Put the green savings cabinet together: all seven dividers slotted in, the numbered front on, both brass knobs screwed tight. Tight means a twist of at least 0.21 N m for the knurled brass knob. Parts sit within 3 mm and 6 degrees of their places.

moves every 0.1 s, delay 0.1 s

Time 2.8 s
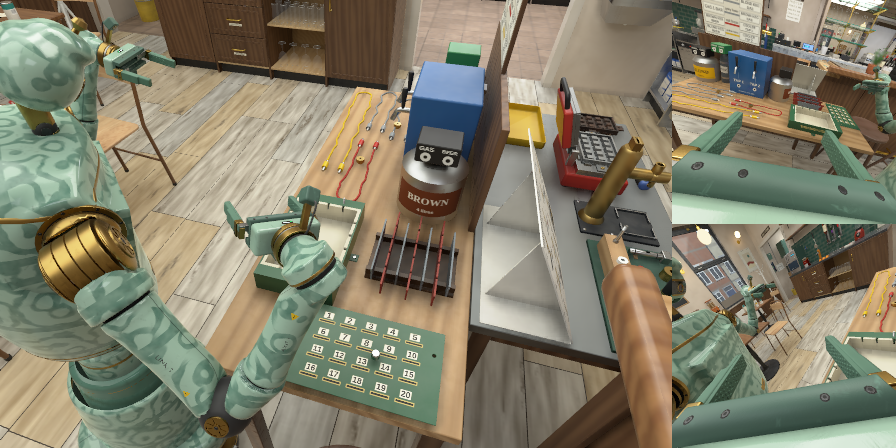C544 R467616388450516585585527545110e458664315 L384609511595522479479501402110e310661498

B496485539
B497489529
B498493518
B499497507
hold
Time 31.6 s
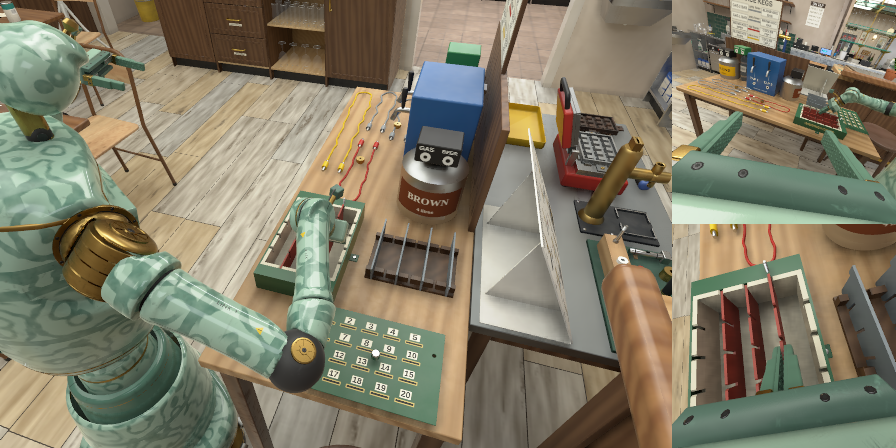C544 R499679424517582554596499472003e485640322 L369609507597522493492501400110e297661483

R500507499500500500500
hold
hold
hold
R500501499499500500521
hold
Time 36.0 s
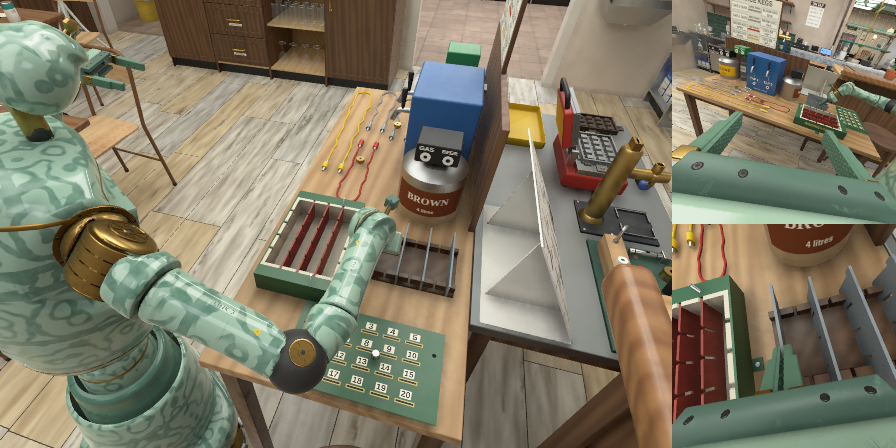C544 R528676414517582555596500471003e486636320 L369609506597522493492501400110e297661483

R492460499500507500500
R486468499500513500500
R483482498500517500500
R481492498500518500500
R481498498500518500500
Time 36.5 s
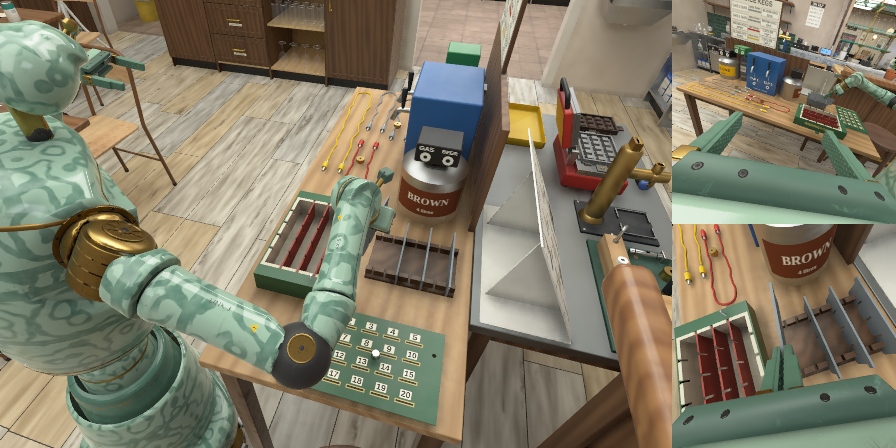C544 R523659414527582551589499454003e487629319 L369609506597522493492501400110e297661483

R481500498500519500500
R481500498499519500500
R480500498499518501500
R480500499500518501500
R480500499500518500500e509482515
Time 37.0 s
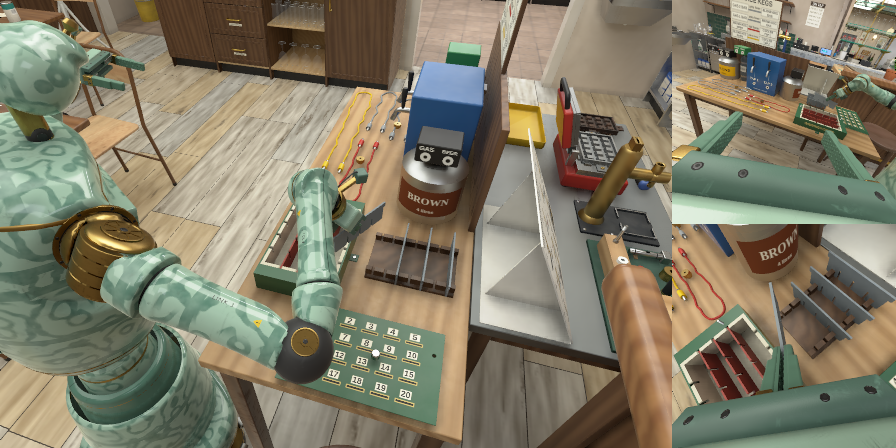C544 R512658413543582538567499426003e488630322 L369609506597522493492501400110e297661483

R480500498499518500500e513461515
R480500497500519500500e512456517
R479500496500519501500e509460522
R479500496499519501500e506465529
R479500496499519500500e505472530
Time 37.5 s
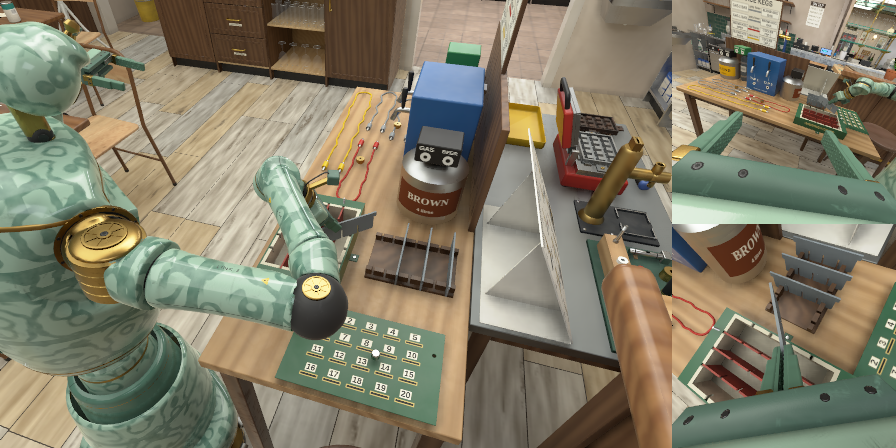C544 R501658412554581522538500407003e494613331 L369609507597522493492501400110e297661483

R479500496500519500500e502479533
R479500497500519501500e501483532
R479500497499519501500e499481533
R478500497499519500500e496479536
R477501497500519500500e494482535
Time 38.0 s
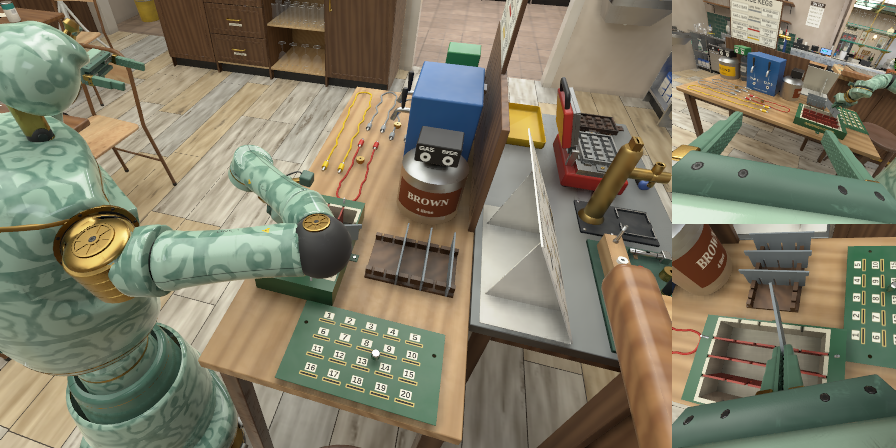C544 R490658410558582501502500400003e495601348 L369609506597522493492501400110e297661483

R478504497500518500500e495489530
R481509497500516500500e495496527
R487514498500511501500e495500521
R494516499e498503510
R498511499500501500500e500502504
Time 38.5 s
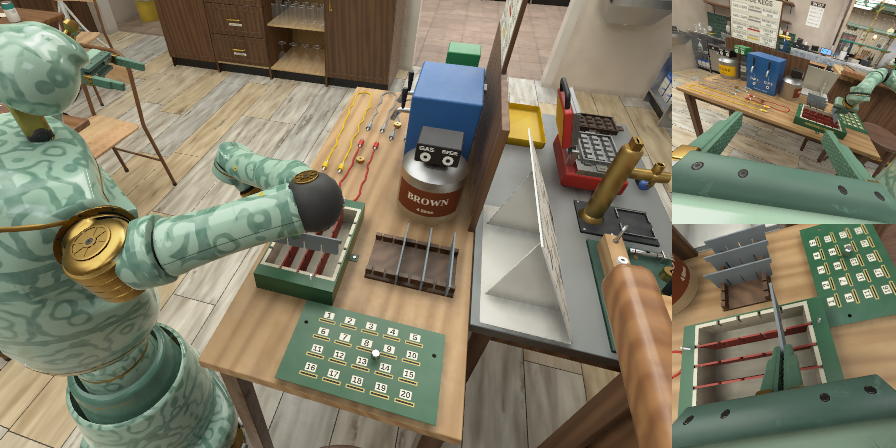C544 R480662409556581484472500404003e492595364 L369609507597522493492501400110e297661483

hold
hold
hold
R500499500
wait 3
R501505500500500501500
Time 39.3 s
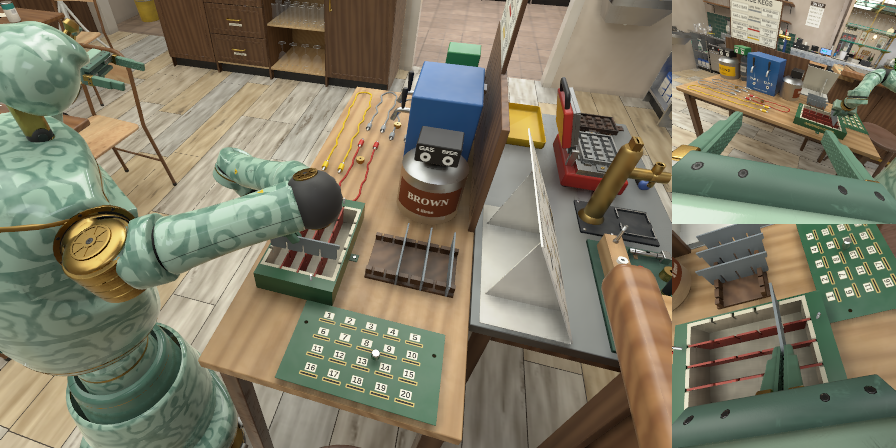C544 R479665409556581483471500404003e492596366 L369609507597522493492501400110e297661483

R501510500e501503500
R501513500e500503503
R500512500e499503505
R500507500
hold
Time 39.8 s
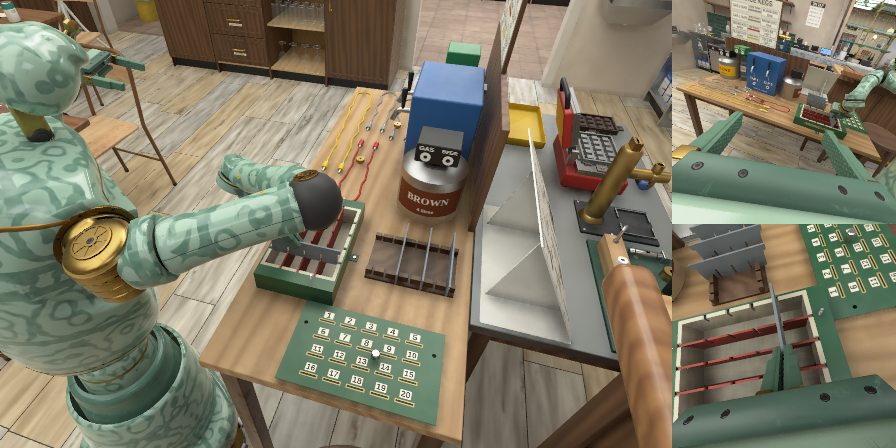C544 R480670409555582483471500404003e492598367 L369609507597522493492501400110e297661483

R499500499
hold
hold
hold
hold
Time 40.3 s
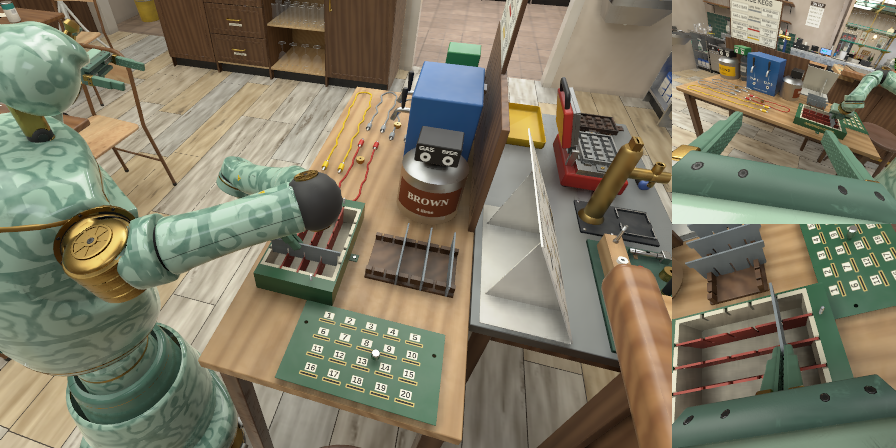C544 R480671409555582483471500404003e492598367 L369609507597522493492501400110e297661483

R500502499
R500505499e499499502
R500508499e499498503
R500510500e498501506
R500513500
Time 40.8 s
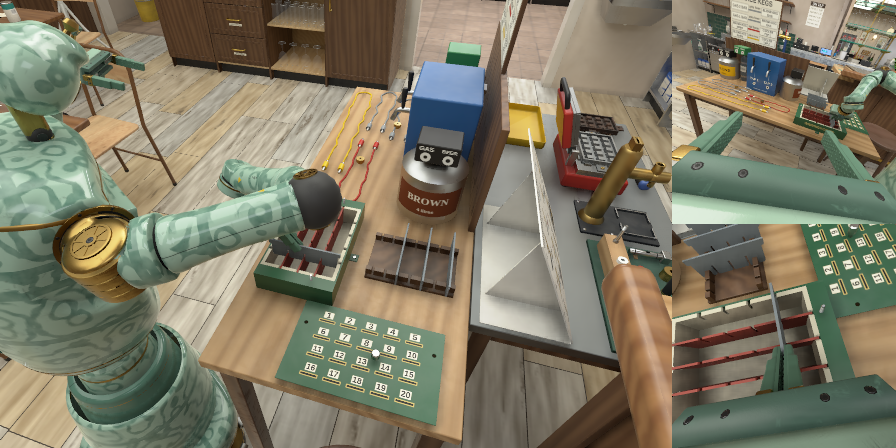C544 R480673409555582483471500404003e492598368 L369609506597522493492501400110e297661483

R500513500
R499512500
R499510499
R500506500
hold
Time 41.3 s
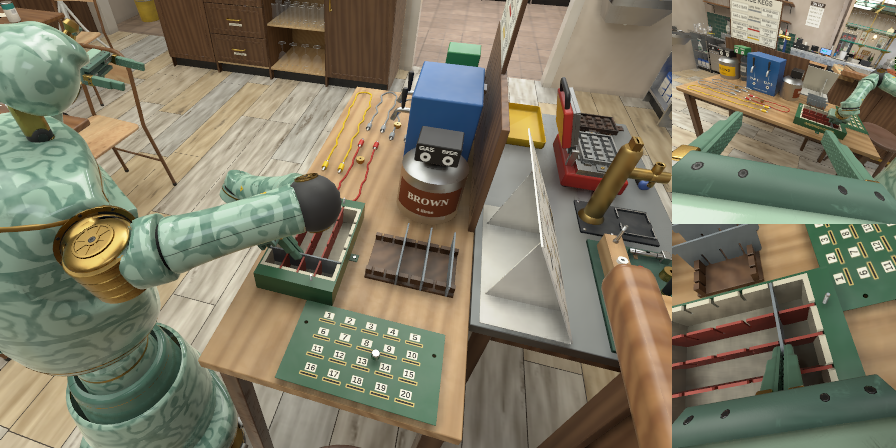C544 R480680409555582483471500404003e492602370 L369609506597522493492501400110e297661483

hold
hold
R500499499500500500521
hold
hold
hold
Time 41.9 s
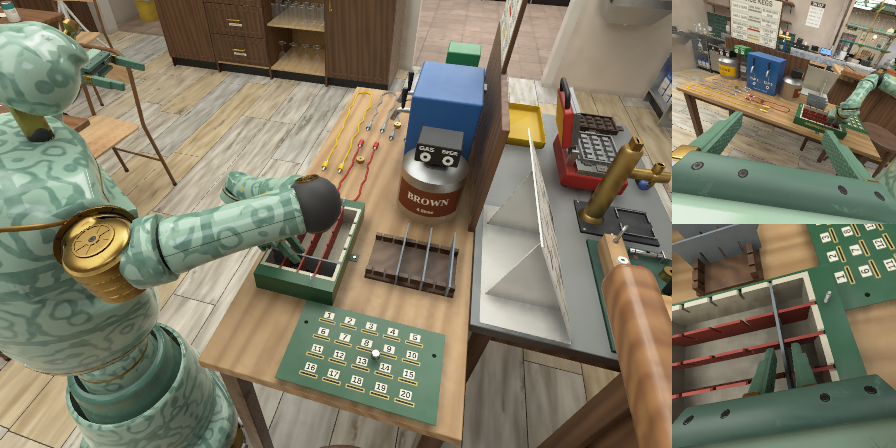C544 R480680409555582483471500404024e492602370 L369609506597522493492501400110e297661483

R499496500
R499489500
R502478500500498500500
R507468500500495500500
R514470500500491500500
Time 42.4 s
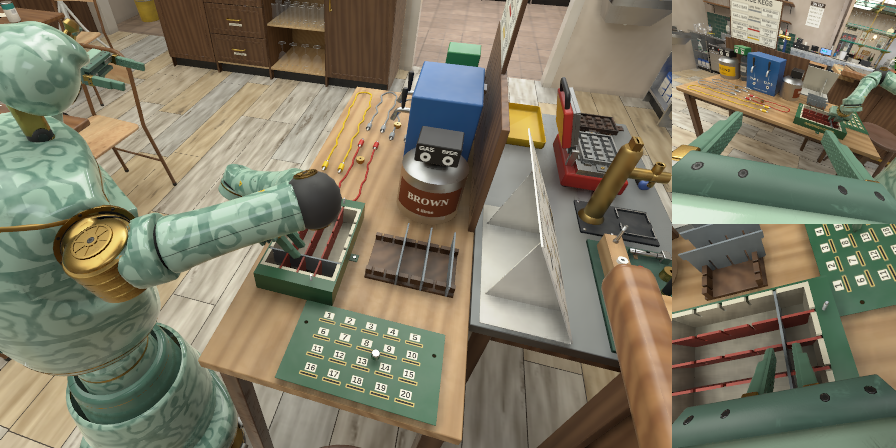C544 R481673409555582484473500404024e492598368 L369609507597522492492501400110e297661483

R521482500500486499500
R525492500500483499500
R526497501500482500500
R526498501500482500500
R526498501501482500500
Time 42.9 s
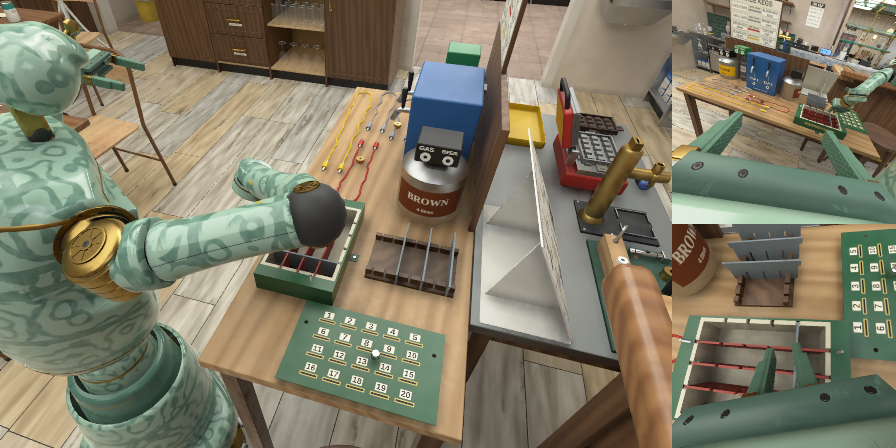C544 R493666409557582501502499400024e493592353 L369609506597522492492501400110e297661483

R525499500501482500500
R525499500500482499500
R526498501500482499500
R525498501501483500500
R525499501500482500500e496506471
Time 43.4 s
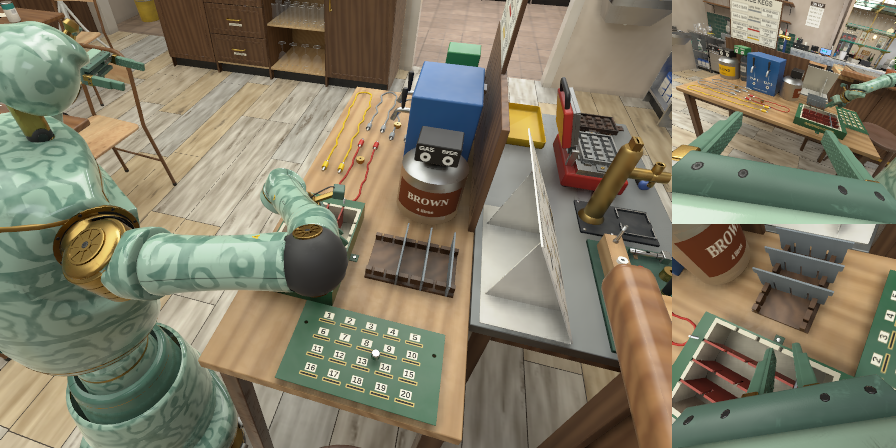C544 R507666410554582520536499407024e493596334 L369609507597522492492501400110e297661483

R524499500500482500500e495504477 Le500500500
R524499501500482500500
R523498500501482500500
R523500500501483500500
R524499501500483500500
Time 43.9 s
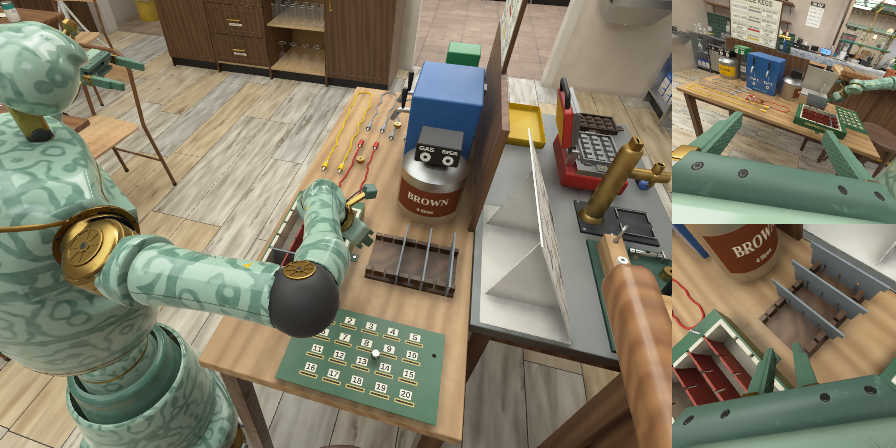C544 R520666410544582537565499424024e490599322 L369609506597522492492501400110e297661483

R524498500500482500500e498508493
R524498499501481500500
R523499499501482500500
R523498500500482500500
R522500500500482500500
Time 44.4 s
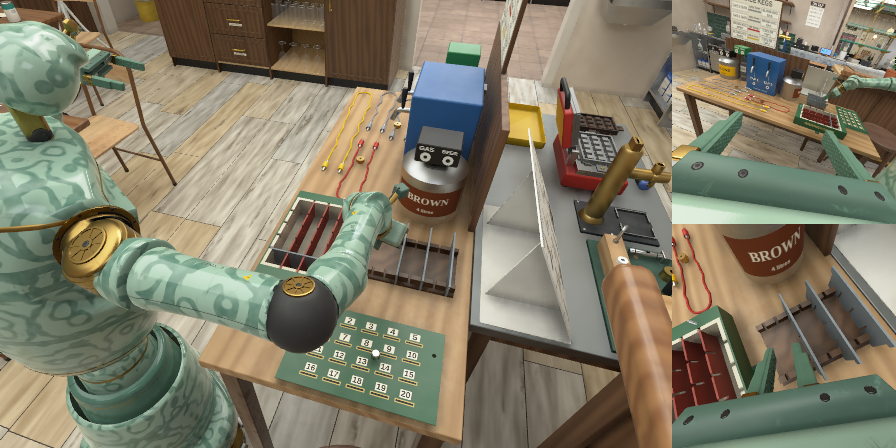C544 R534666410529582549587500450024e489602318 L369609506597522493492501400110e297661483

R521505500500483500500
R516510500501487499500
R508514500501493499500
R503511499500497500500
R501505500
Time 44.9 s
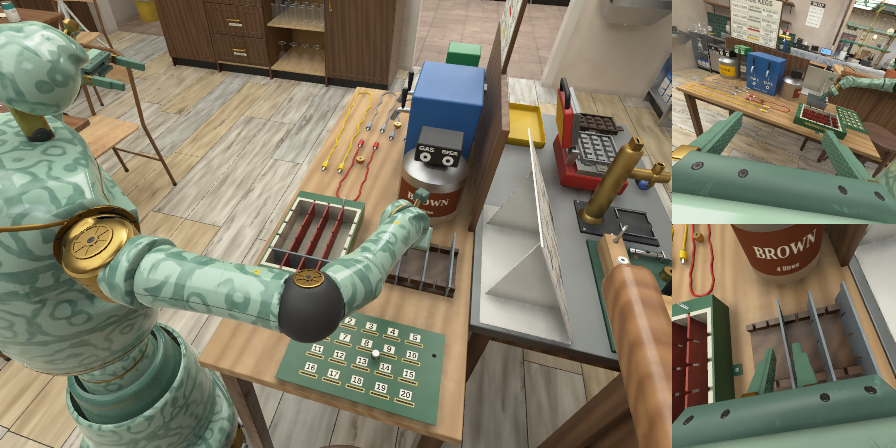C544 R542671410517582555596500471024e491605323 L369609506597522493492501400110e297661483

R500501500
hold
hold
hold
R499504500
R499509500
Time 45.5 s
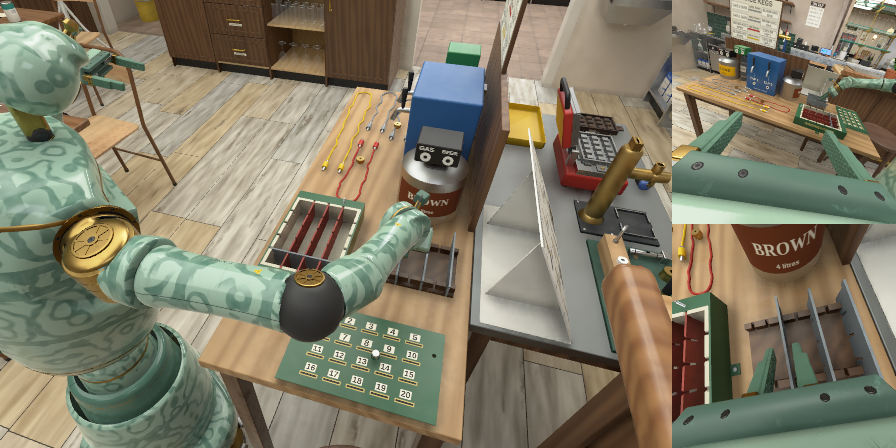C544 R542672410517582555596500471024e492606324 L369609506597522493492501400110e297661483

R500514499
R500517499500501499500
R500515500
R500511500
R500505499
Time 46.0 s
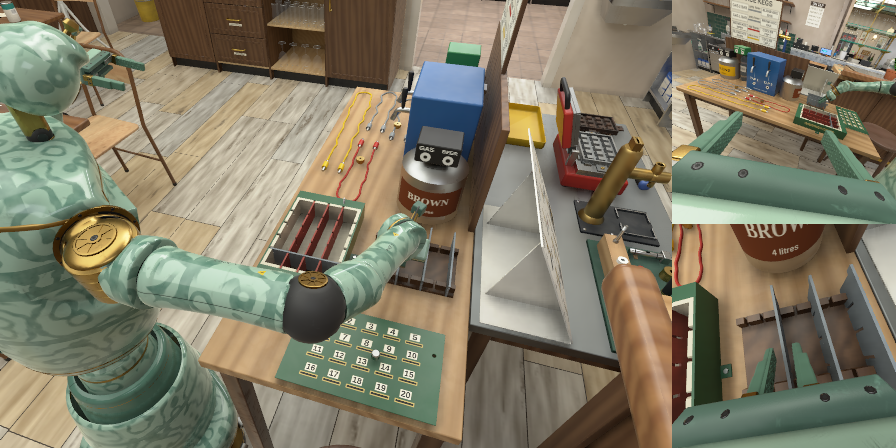C544 R542679410517582554596499471024e492609325 L369609506597522493492501400110e297661483

hold
hold
hold
R500499500500500500476
hold
hold
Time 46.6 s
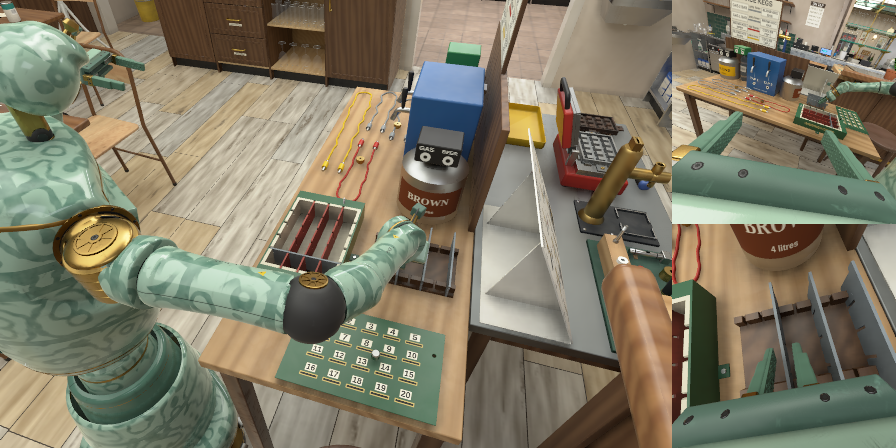C544 R542680410518582554596499471012e492609325 L369609506597522493492501400110e297661483

hold
R500498500
R499491500
R499481499
R499468499
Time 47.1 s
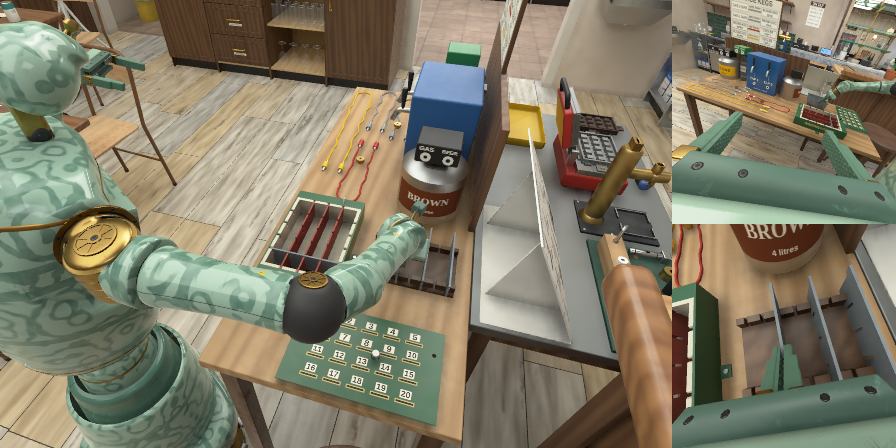C544 R542678410518582554596499471003e492609325 L369609507597522493492501400110e297661483

R498458501500501500500e497482494
R492460505500507500500
R485467510500513500500
R481482513500516500500
R480493514500518500500
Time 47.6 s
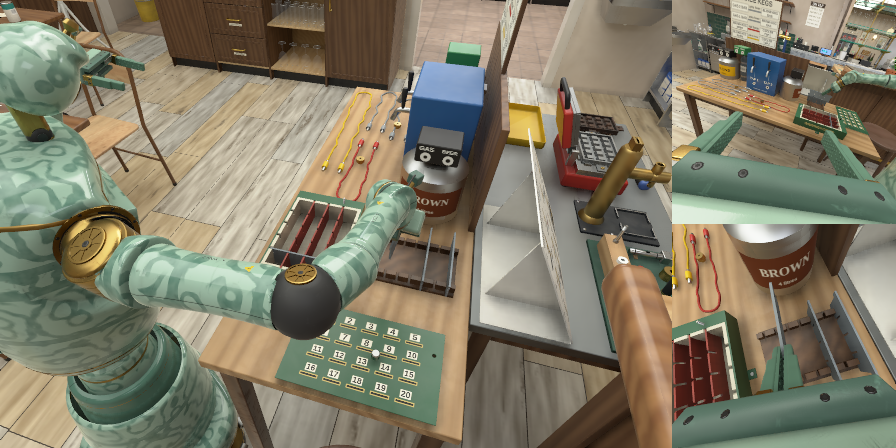C544 R538659413525582552591499458003e490600322 L369609506597522493492501400110e297661483

R480499514500519500500
R479499514500519500500
R479500514500518501500
R479500514500519500500
R478500513500519500500
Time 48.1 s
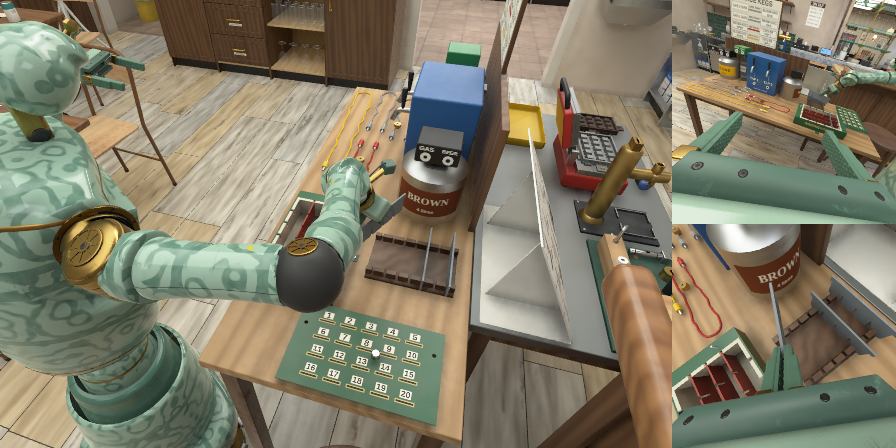C544 R527658421541582540571499429003e491596328 L369609506597522493492501400110e297661483

R478500513500519500500e503488531
R478500513500519500500e501487535
R477500514500519500500e499487539
R478499514500519500500e498490538
R477499513500519500500e496492540
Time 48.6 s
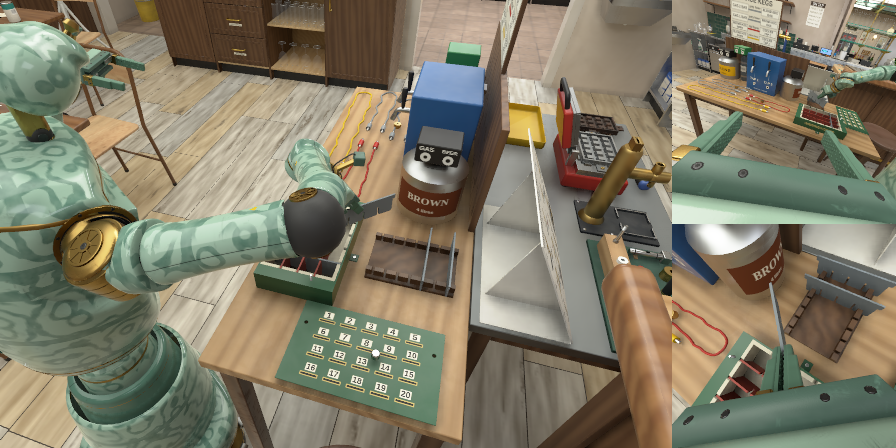C544 R515658428553581523541499409003e492589346 L369609507597522493492501400110e297661483

R477500513500519501500
R477500513500518501500
R476500513500518500500
R476500513500519500500
R477500513500519500500
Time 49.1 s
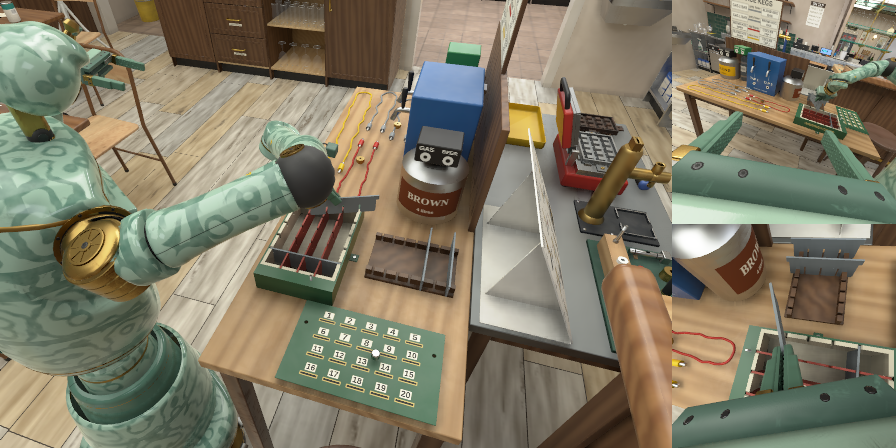C544 R502658436558581503506500400003e489586367 L369609506597522493492501400110e297661483

R476500513500519500500
R477505512500518500500
R479510511500516500500
R487514507500510500500
R495515503
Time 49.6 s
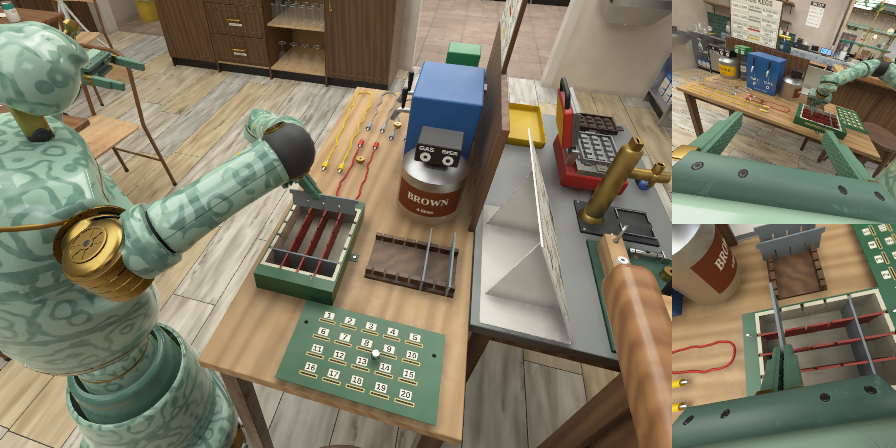C544 R491661443556581484473500404003e481588387 L369609507597522493492501400110e297661483

R498510500
R499503499500500500500
hold
hold
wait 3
R501502500501501500500
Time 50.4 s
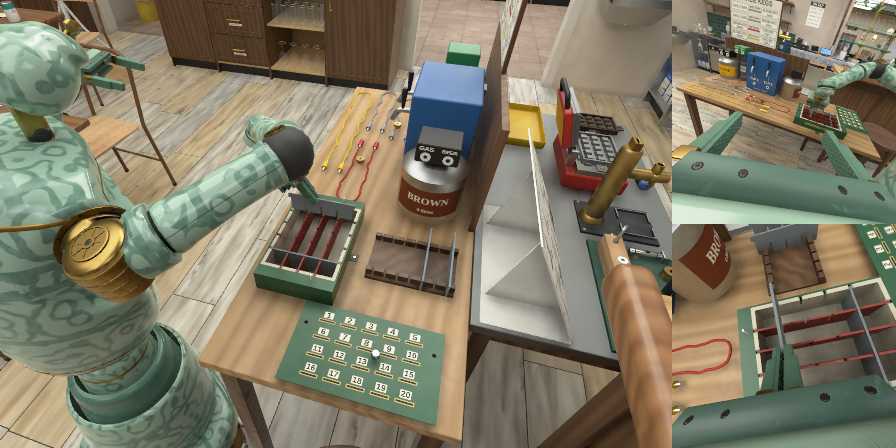C544 R490665443556581483472500404003e480591389 L369609507597522493492501400110e297661483

R503505500
R502509500
R500511500
R500510500500500500500
R500508500
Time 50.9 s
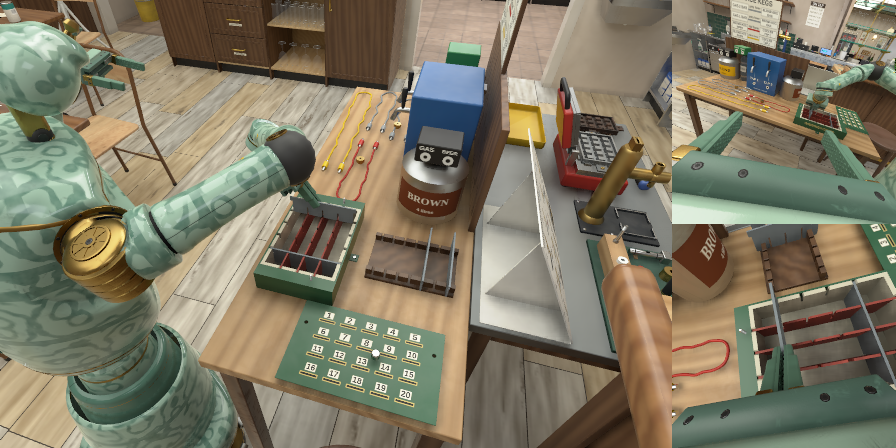C544 R491669443556581483471500404003e481594390 L369609507597522493492501400110e297661483

hold
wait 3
R500500499
hold
hold
hold
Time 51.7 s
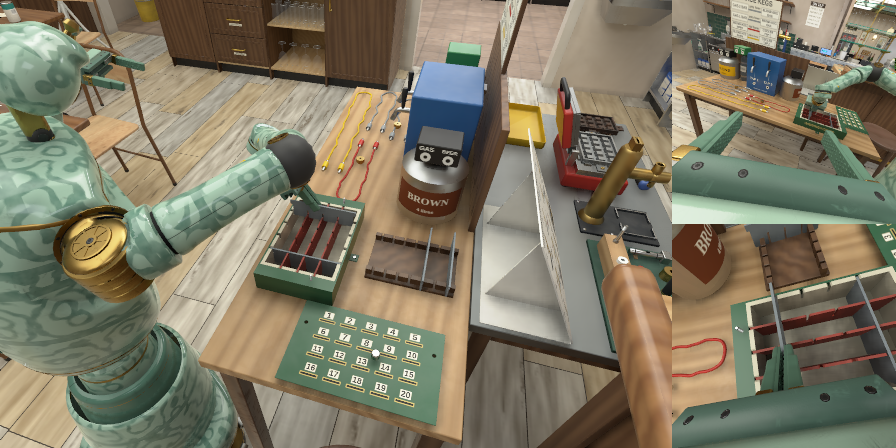C544 R491671443556581483471500404003e481595390 L369609507597522493492501400110e297661483

R500502500
R500505500
R500509499
R499511499
R499512500
R500512500
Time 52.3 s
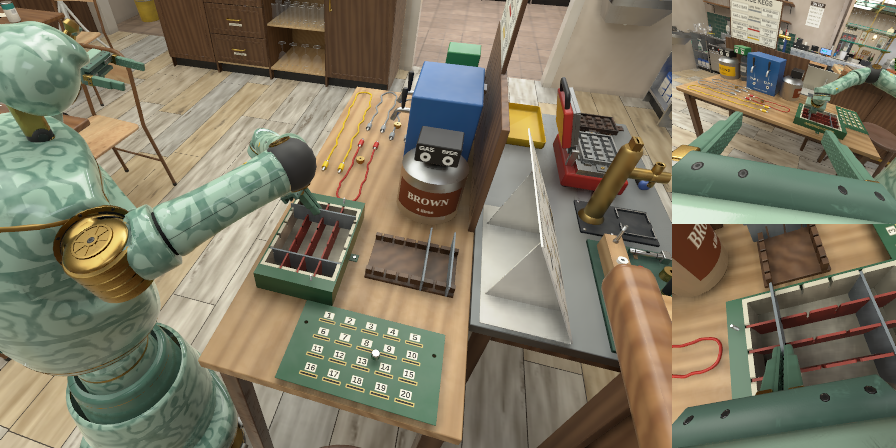C544 R491675443556581483471500404003e481598391 L369609507597522493492501400110e297661483

R500512500
R500510500
R500506499
hold
hold
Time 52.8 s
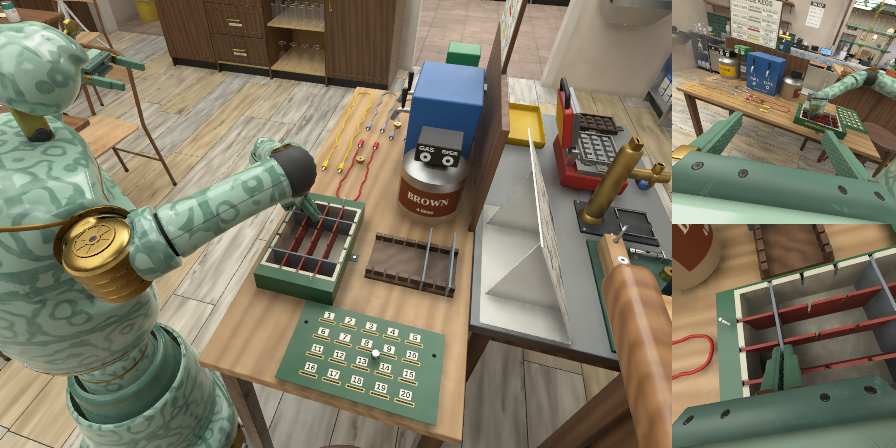C544 R491681443556581483471500404003e481602392 L369609507597522493492501400110e297661483

hold
R499500500500500500521
hold
hold
hold
R500495499
